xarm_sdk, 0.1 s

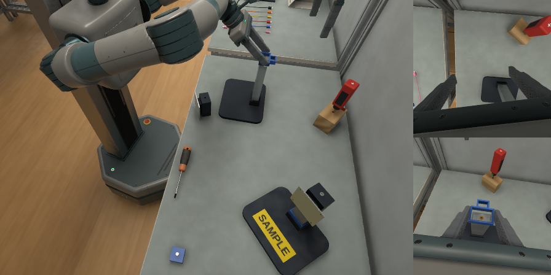R 606 165 252, 69 15 -71, 20 -98 0, 58. L 747 333 322, 0 0 -100, 43 -91 0, 128. Base. Camera 712 -632 850, -22 52 -83, 92 40 1
right.set_servo_cartesian([606.2, 164.5, 252.1, -179.9, -44.9, 11.7])
right.set_gripper_position(385)
left.set_servo_cartesian([747.3, 333.4, 322.2, 179.7, -0.2, 25.2])
left.set_gripper_position(850)
base.move(0.0, 0.0, 0.0)

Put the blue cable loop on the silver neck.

right.set_servo_cartesian([605.9, 163.9, 233.8, -179.9, -44.9, 11.7])
right.set_gripper_position(319)
left.set_servo_cartesian([747.4, 333.5, 322.1, 179.8, -0.2, 25.2])
